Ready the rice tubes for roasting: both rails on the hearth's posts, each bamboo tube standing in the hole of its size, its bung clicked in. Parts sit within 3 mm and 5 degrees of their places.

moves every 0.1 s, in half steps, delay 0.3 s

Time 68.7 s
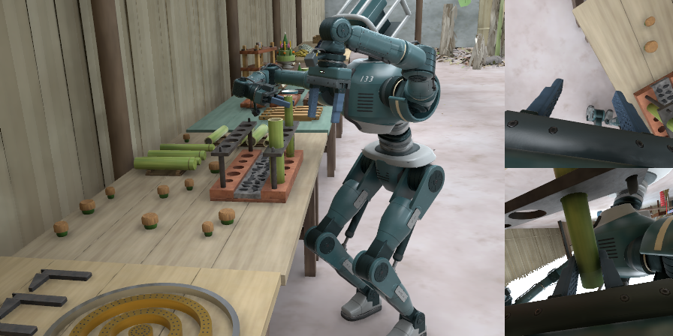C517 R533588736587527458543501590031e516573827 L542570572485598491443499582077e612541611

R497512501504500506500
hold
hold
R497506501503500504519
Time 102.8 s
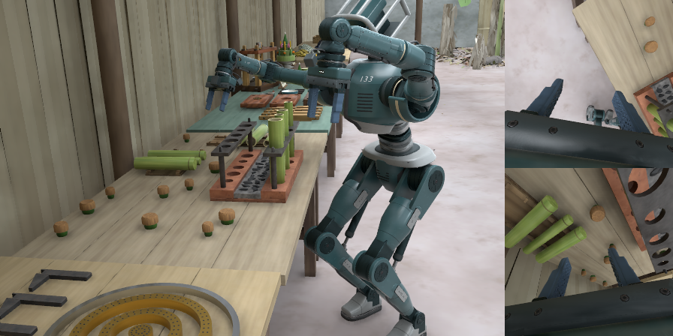C517 R460592746473588461582500443058e515569826 L542570572485598491443499582077e612541611

R469526543509536491500
R470526541509536491500
R470526541508536488500
R470526541506536487500
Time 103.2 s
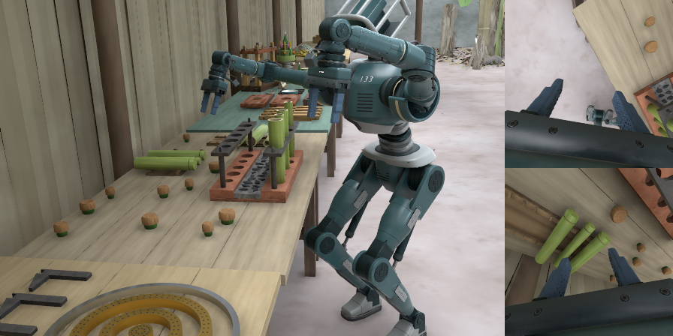C517 R451597756471593476562499421058e513569824 L542570572485598491443499582077e612541611

R471528544505536489500
R472530545503536488500
R474530545503536488500
R475532544503536488500
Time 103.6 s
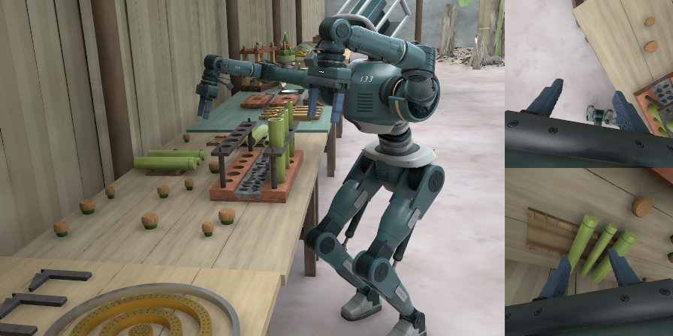C517 R445602763473595487542500409058e511569822 L542570572485598491443499582077e612541611

R475532544501536487500
R474532545500538487500
R475534548500538487500e490498484
R477534549500536487500
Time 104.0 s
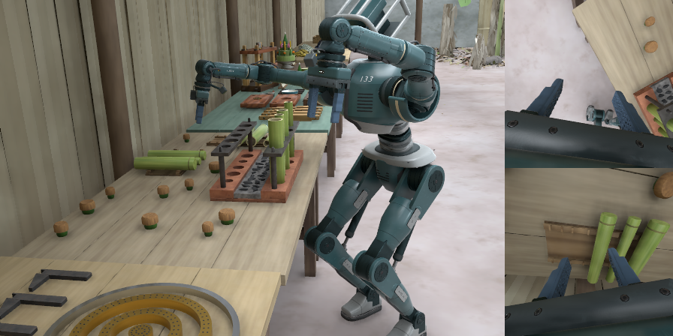C517 R440608773479598496517499401058e509570819 L542570572485598491443499582077e612541611

R476536551499536488500
R475538552499536488500
R477536553498534490500
R478532552498530490500
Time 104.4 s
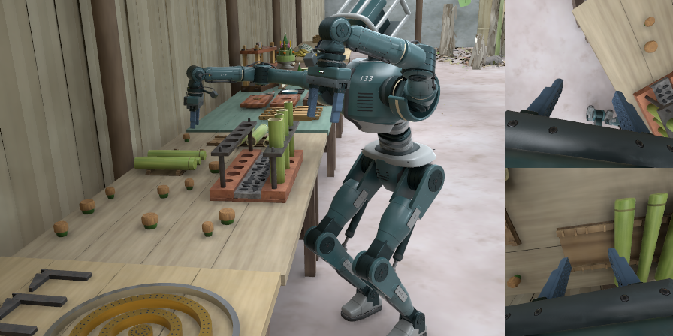C517 R434616783490600500487499401058e507569816 L542570572485598491443499582077e612541611

R481526544498526495500
R486520533499520497500
R492510521
hold
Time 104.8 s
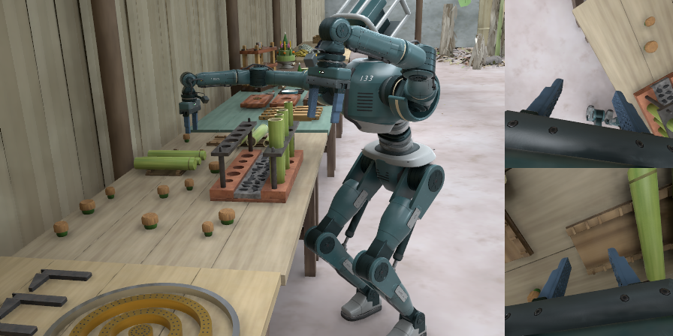C517 R429624794499600500463499407058e503571810 L542570572485598491443499582077e612541611

hold
hold
B500500502
B500500511
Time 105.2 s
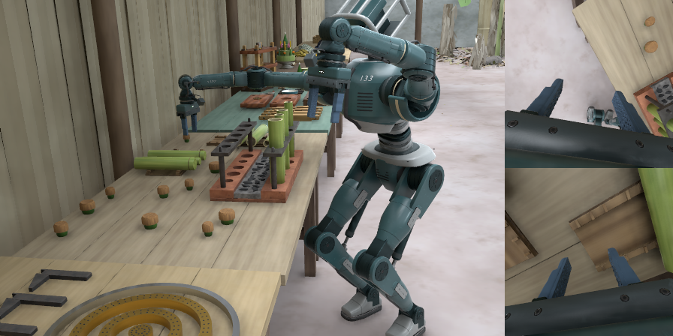C517 R427626799500600499455499411058e502573807 L542570572485598491443499582077e612541611

B500500527
B499500545
B499501558
B498501563
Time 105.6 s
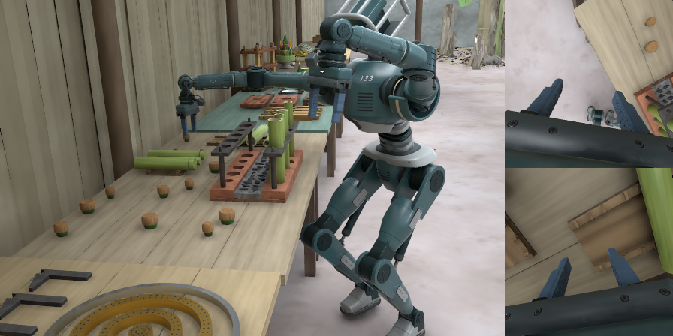C517 R426626797500600499456499410058e501572806 L543570571485598490442499582077e614541611

B499501560
B499500551
B499500535
B499500515
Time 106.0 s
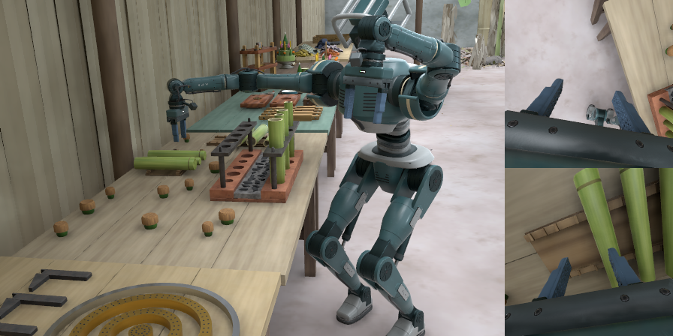C517 R419626768500600499470499405058e491572788 L569570562487598488431499572077e633541612

hold
hold
hold
hold
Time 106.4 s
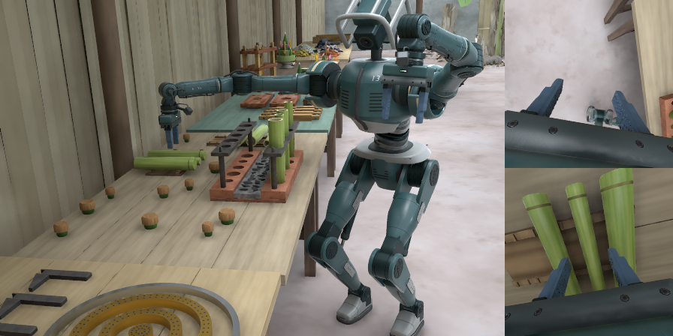C517 R417626747500600500481500402058e486572775 L588570559488598487423499564077e646541615

hold
hold
R499514497500500500482
R500524496
R500522496
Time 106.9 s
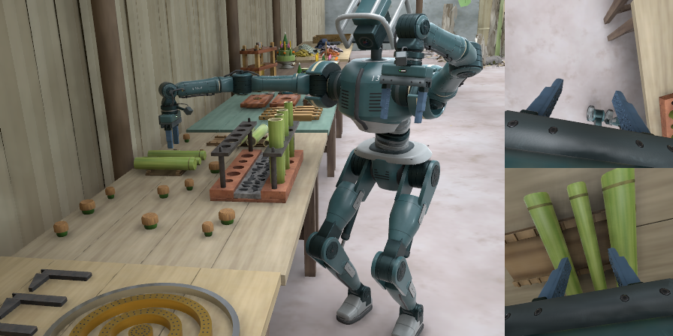C517 R417626748500600499480499402058e487572775 L587570559488598487424499564077e645541615

hold
hold
hold
hold
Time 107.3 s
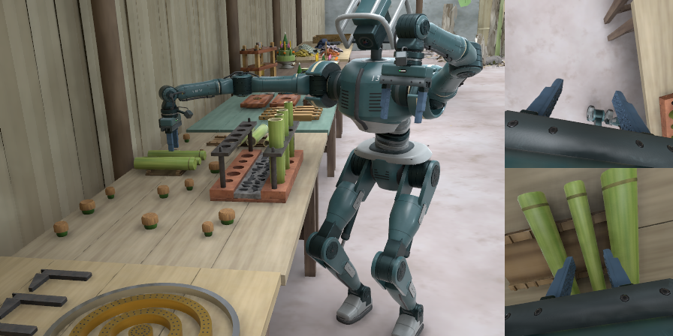C517 R416630747500600499480499402040e486574775 L587570559488598487423499564077e645541615

hold
hold
hold
R501500503
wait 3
R501516498
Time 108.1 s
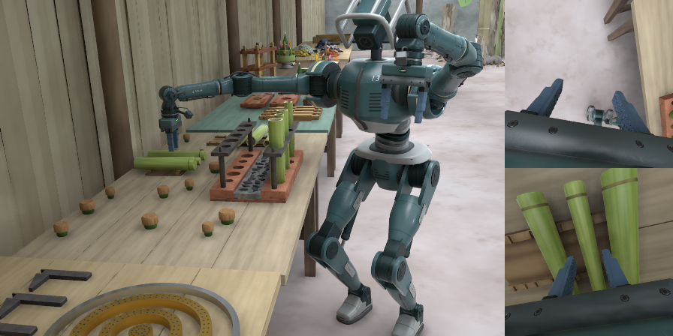C517 R417630747500600499480499402040e486574775 L587570559488598487423499564077e645541615

R501532498
R501542498
R499540497499500502500
R500540500
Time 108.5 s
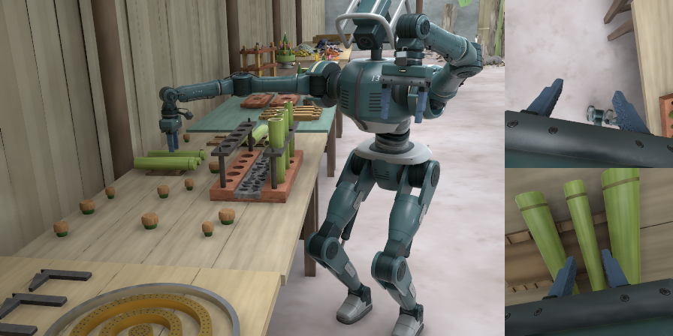C517 R417632747500600499480499402040e487574775 L587570559488598487423499564077e645541615

R499540502
R500536500
R501528498
R500516500
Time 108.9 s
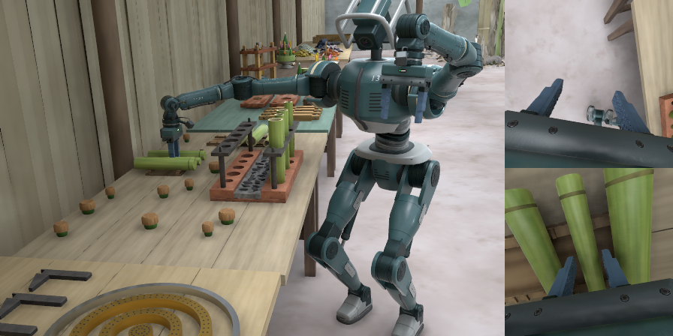C517 R417640747499600499480499402040e487577775 L587570559488598487423499564077e645541615

hold
hold
hold
R499500502500500500460
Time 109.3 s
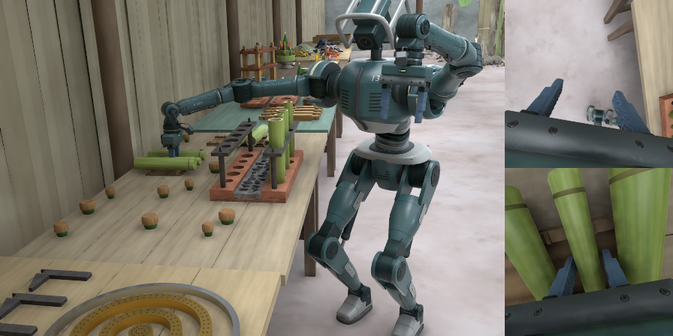C517 R417645747499600499480499402040e486580774 L587570559488598487423499564077e645541615

hold
R500500500
hold
hold
hold
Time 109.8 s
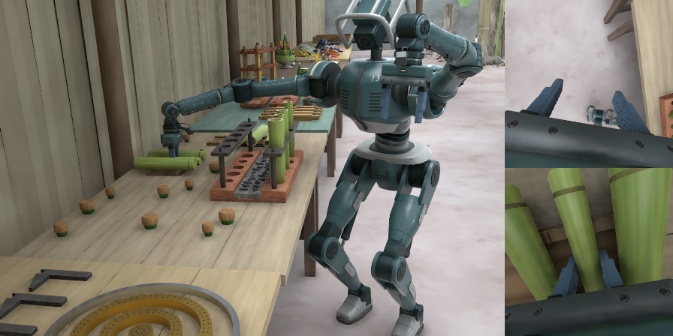C517 R416645747499600499480499402032e486580774 L587570559488598487423499564077e645541615

R500488500
R500470500
R499448497500494504500
R498432495503484512500
R498426490502474519500
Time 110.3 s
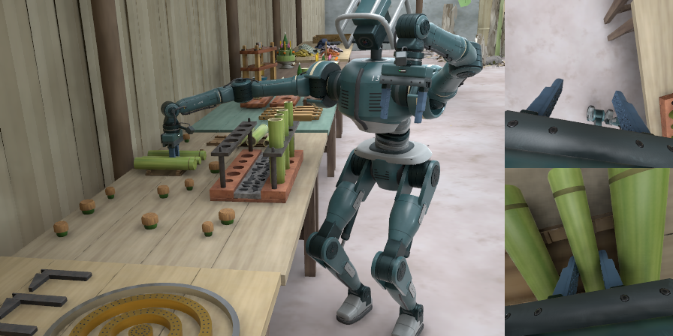C517 R417644747499600499480499402031e486580774 L587570559488598487423499564077e645541615

R501424485502470523500
R502428481500468524500
R502430477500468524500
R504434473498468523500
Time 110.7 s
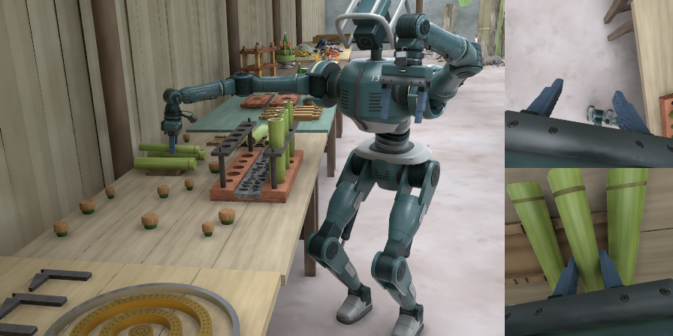C517 R416632746492600500491499400031e488575780 L587570559488598487423499564077e645541615

R507436470496468522500
R508440468494468522500
R509442467494468522500
R511444463492468523500
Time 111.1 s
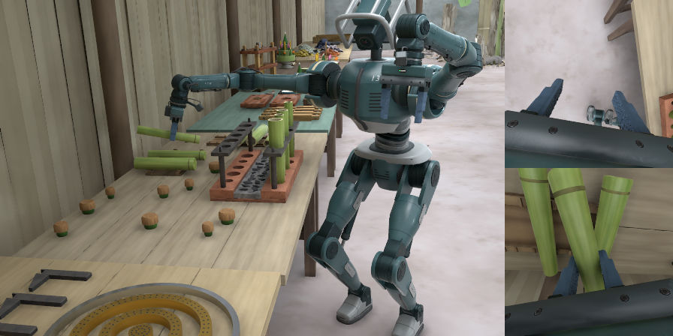C517 R417618741474597496514499401031e491572789 L587570559488598487423499564077e645541615

R513448464492468523500
R514450460490468522500
R515452458488470521500
R519454456486470520500
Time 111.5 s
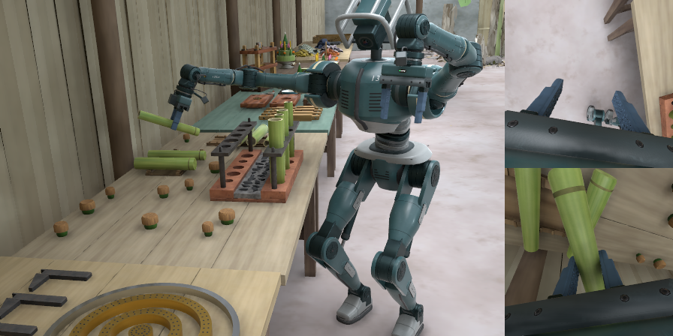C517 R419604734460590482539499408031e493571795 L587570559488598487424499564077e645541615

R520456457487468518500
R522460453485468517500
R523462451483468518500
R525464452483468518500
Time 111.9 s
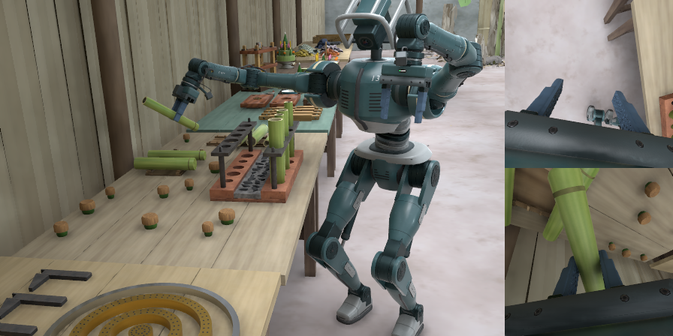C517 R422595726453582468556499417031e495571799 L587570559488598487424499564077e645541615

R527466451482468516500
R530468450482468514500
R533472449481468513500
R533472449479468512500
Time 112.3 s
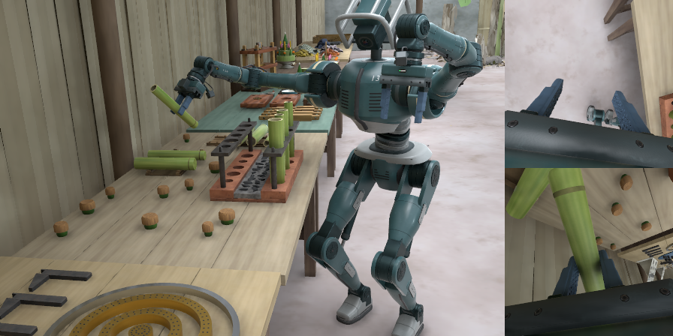C517 R428586715453569445576500435031e497572802 L587570559488598487424499564077e645541615

R535474448479468512500
R538478447480468510500
R541480446478468509500
R542482449477468507500
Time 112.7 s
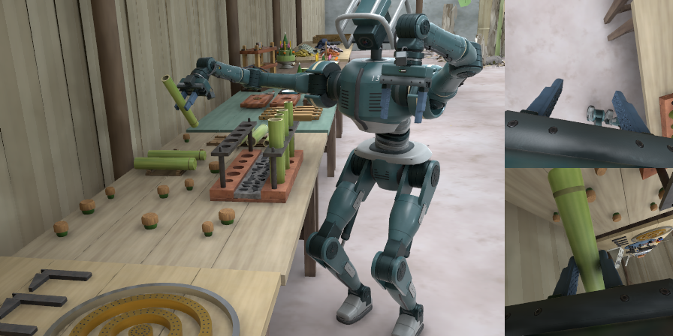C517 R435581705462556427589500454031e498572803 L587570559488598487423499564077e645541615

R544484448475468506500
R544488448476470504500
R547490447476470504500e492498485
R551492449477468502500
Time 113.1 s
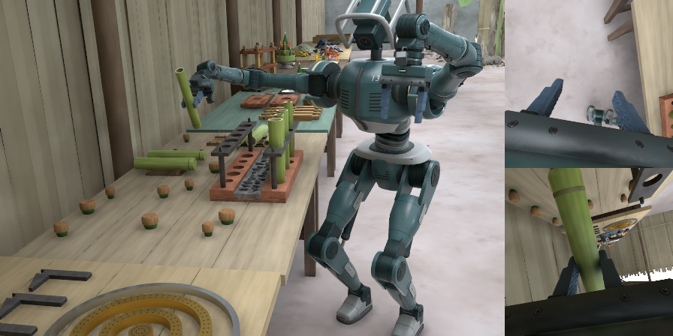C517 R443577694478542412597500476031e497573802 L587570559488598487423499564077e645541615

R555494449475468502500
R558498448476468500500
R560500448476468500500
R562502452477468498500e481516465
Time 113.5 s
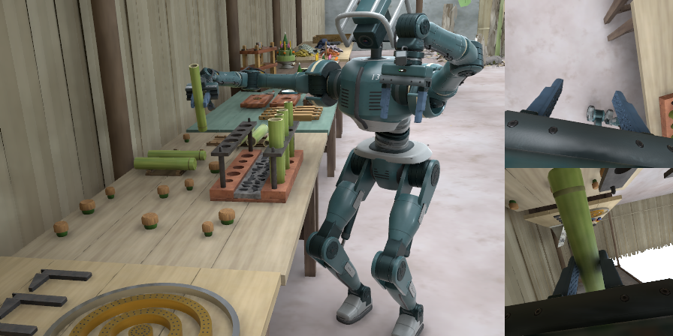C517 R454575683498526403600500498031e495573799 L587570559488598487424499564077e646540615

R563504455478470496500e484516464
R559504459480474495500
R548506468485482495500
R531506481490490498500
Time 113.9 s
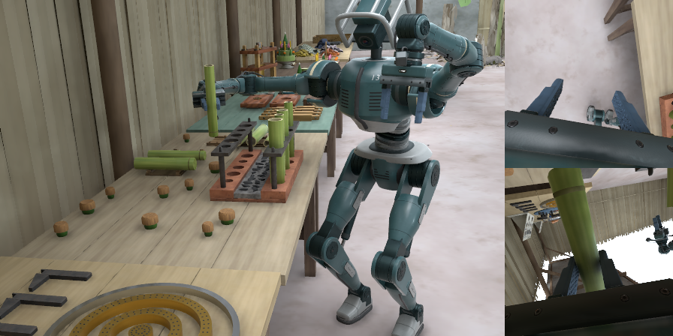C517 R466575673520509403598500521031e492576793 L587570559488598487423499564077e646540615

hold
R503500499500498500500
hold
hold
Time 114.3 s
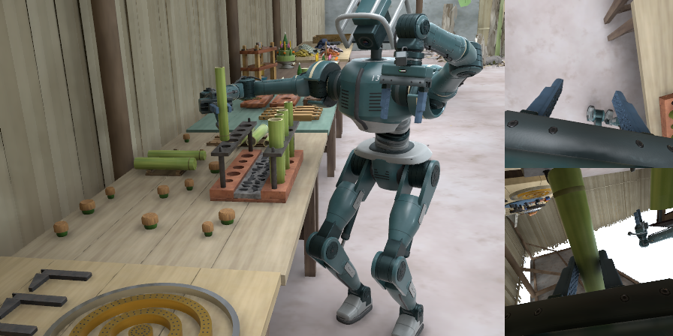C517 R474577667531499405595500531031e490580787 L587570559488598487423499564077e645541615

R502514501
R504530502
R502544501
R500550500
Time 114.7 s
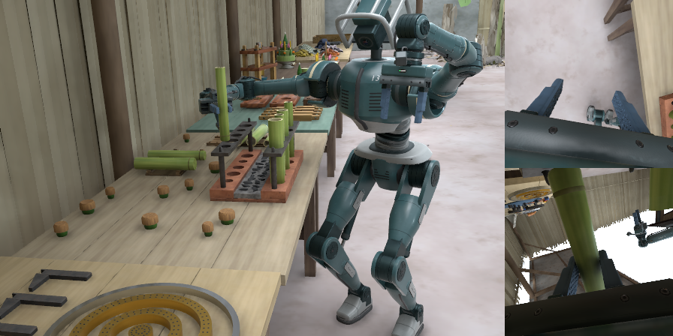C517 R475577667532499405595500532031e490580787 L587570559488598487424499564077e645541615

R500560500502500501500
R500574500
R501564498506500501500
hold
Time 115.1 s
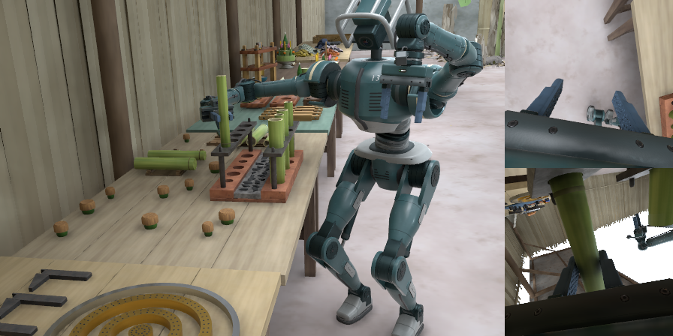C517 R475584667532498405595501532031e490583787 L587570559488598487424499564077e645541615

hold
R500516500
R500516500503500499513
hold
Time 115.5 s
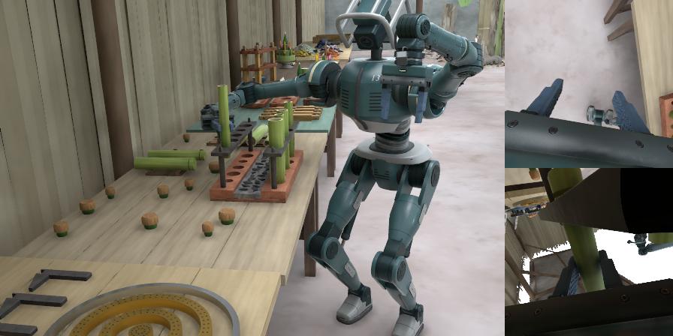C517 R475591667532499405595502532031e490585787 L587570559488598487423499564077e645541615

hold
hold
R500494500
R500466500
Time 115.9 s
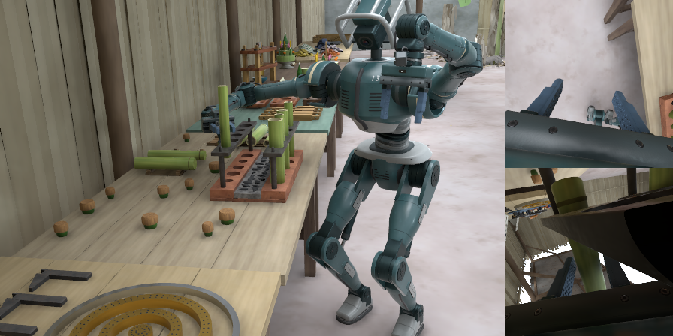C517 R475594667531500405595501531044e490586787 L587570559488598487423499564077e645541615

R502432501
R502410501
R500410500499500502500e496464500
R503410499
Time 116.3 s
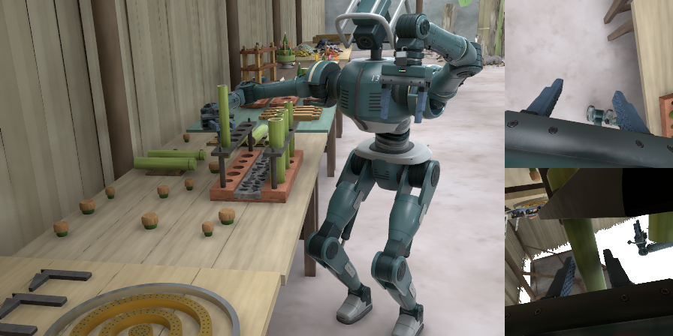C517 R475589667532500405595501532044e490585787 L587570559488598487424499564077e645541615

R503416499498500499500
R502446501
hold
hold
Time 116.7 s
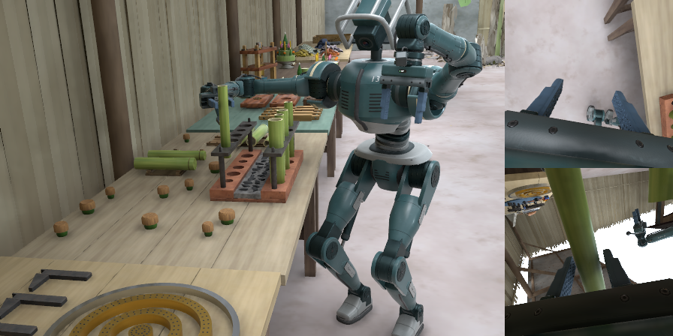C517 R476570667532500405595502532044e490578787 L587570559488598487423499564077e645541615

hold
R500500500499500502460
R500500500499500502460
R500500500500500500460
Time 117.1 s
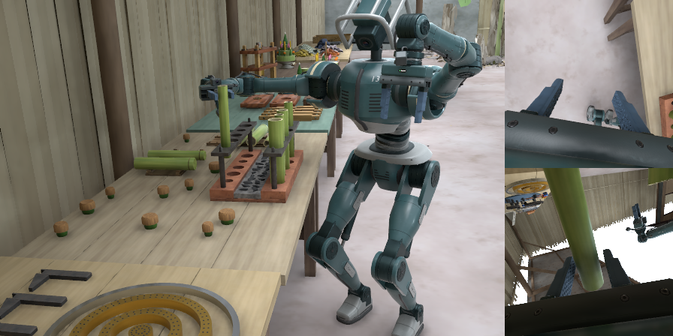C517 R476566667532500405595501532044e490576787 L587570559488598487424499564077e645541615

hold
hold
hold
R500504500
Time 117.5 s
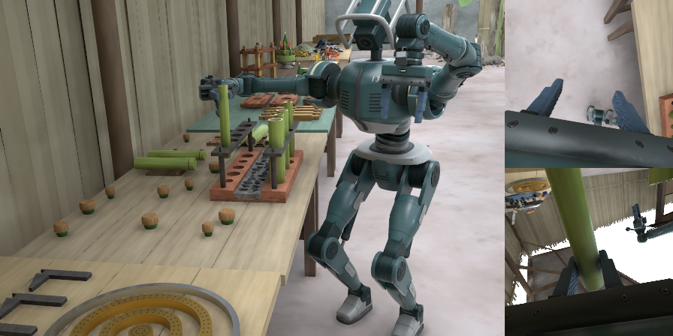C517 R476566667532500405595502532031e490576787 L587570559488598487423499564077e645541615

R498524499502500501500
R496550500
R494578499504500500500
R495592497
R496592498
R496590498
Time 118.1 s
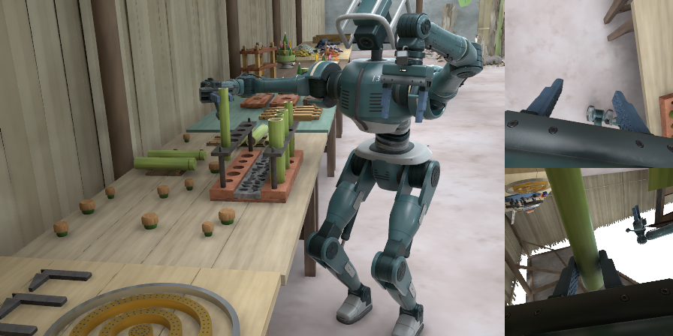C517 R476569667532499405595503532031e490577787 L588570559488598487423499564077e645541615

R496584498
R496580498
R496574500
R496572498
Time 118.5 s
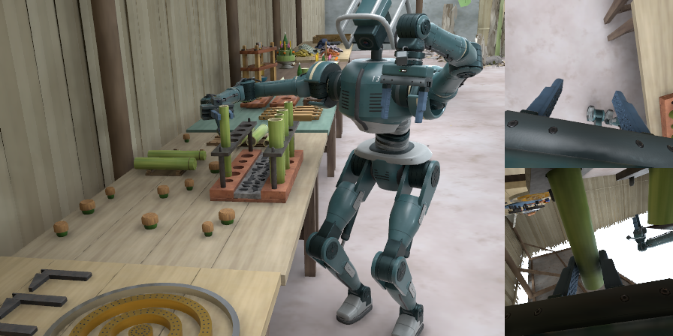C517 R475584667532500405595502532031e490582787 L587570559488598487423499564077e645541615

R496542498
R497518501
R497516501
hold
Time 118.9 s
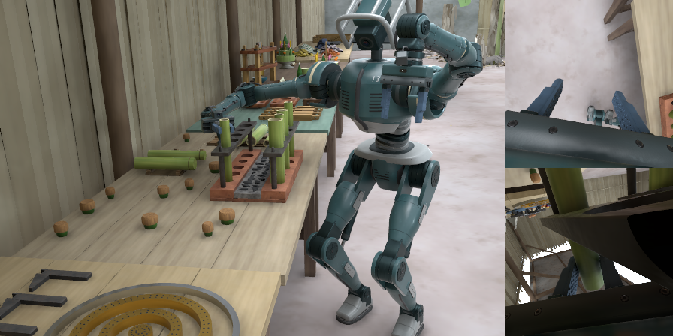C517 R475593667532499405595501532031e490586786 L587570559488598487423499564077e645541615

hold
R498508499505500503519
R498502499
hold
R499496502
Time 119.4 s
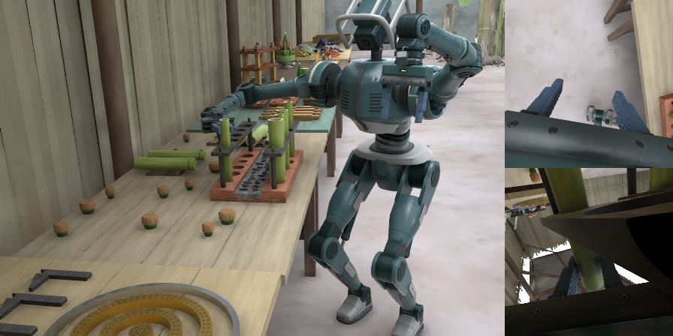C517 R475593667532499405595501532031e490586786 L587570559488598487423499564077e645541615

hold
hold
hold
R494494517500500500506
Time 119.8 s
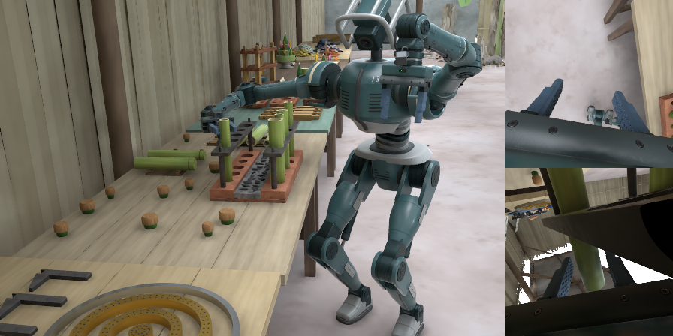C517 R475594667532501405595502532050e490586786 L587570559488598487423499564077e645541615

R487488538502500501500
R476488561513502500500
R469492571526502501500
R464500567530512501500
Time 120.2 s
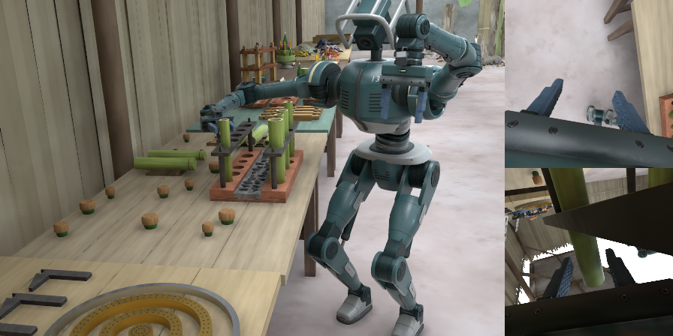C517 R474593669532502405595502532055e490585787 L587570559488598487423499564077e645541615

R463504555529522500500
R463508547528528498500
R462510544526530497500
R463512542526530497500
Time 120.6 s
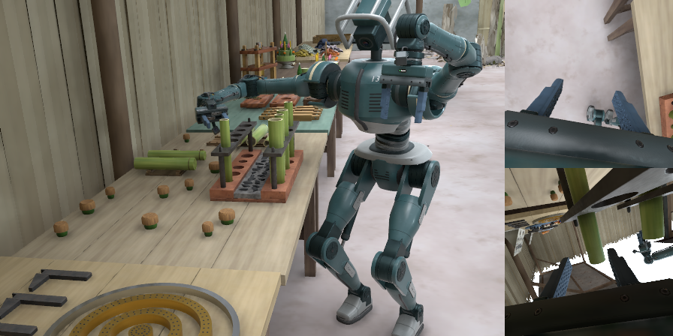C517 R467592683526518405596497526056e494580796 L587570559488598487423499564077e645541615

R462512539525530494500
R462512538525532494500
R463514536524532491500
R465512537522532491500
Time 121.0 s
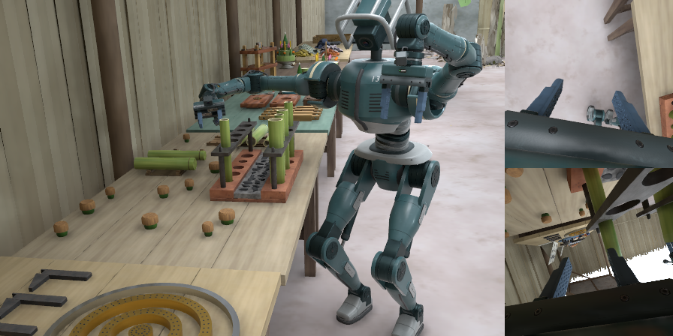C517 R459594692507536407600492504056e498576804 L587570559488598487423499564077e645541615

R466516535523532489500
R466516535523532489500
R465516532521532488500
R465516532519532487500
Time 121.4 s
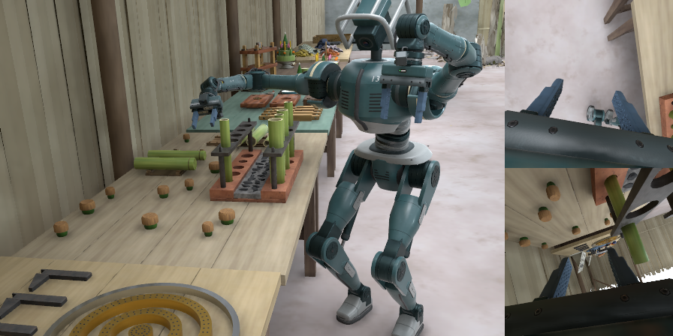C517 R452596699489551414597488480056e501575807 L587570559488598487423499564077e645541615

R466518530518532484500
R468518531518532484500
R468520531517532482500
R469520529517532482500
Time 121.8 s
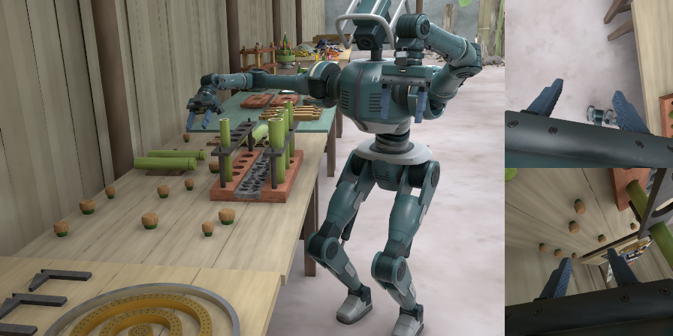C517 R445600706476564427589484456056e501575807 L587570559488598487423499564077e645541615

R469520529516530481500e487496481
R471522528513530482500e487494481
R471522528513532482500e487496481
R472524527512532479500e485498475 Le500500500
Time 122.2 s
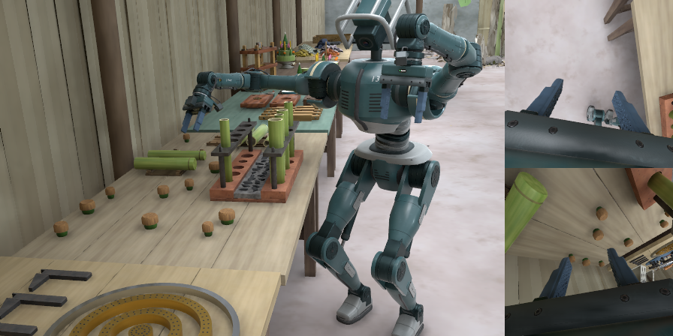C517 R438604712470576442574480435056e499575804 L587570559488598487424499564077e645541615

R470524526510532478500
R472524527510532478500
R471526528508532477500
R472526527506532478500
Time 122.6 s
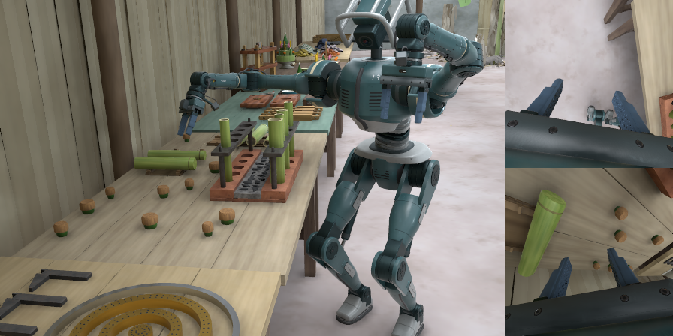C517 R432609718470585456554477419056e496574800 L587570559488598487423499564077e646540615

R472528527506532478500
R474528527504532478500
R474530527502532477500
R471532528502532477500
